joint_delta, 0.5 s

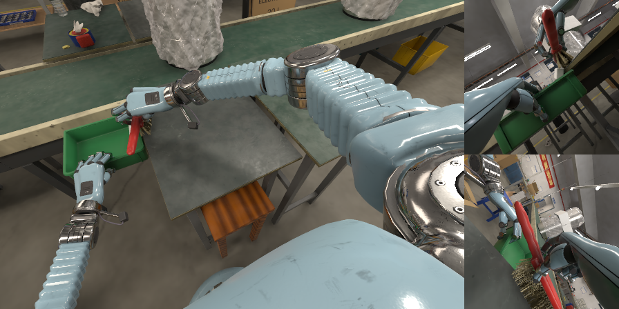R joints 72 43 -81 70 -19 15 65, 672 22 845, 50 11 -86, 18 96 23, 32, tips 17 66 127, 26 114 128, 6 114 128, -10 65 57, -22 62 50. L joints 15 23 -16 75 5 7 21, 628 170 721, 55 -19 -81, -79 18 -58, 0, tips 17 -79 124, 25 -97 128, 6 -95 126, -11 -93 122, -28 -97 106. Torso joints 353. Camera 123 -33 1299, 51 -27 -82, -46 -89 0

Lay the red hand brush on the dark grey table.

R550461466489509472532485t500515497i498486497m500486495r500500500l501500500 L498499502500499506498499t500491497i498510496m500501499r500500500l501503499
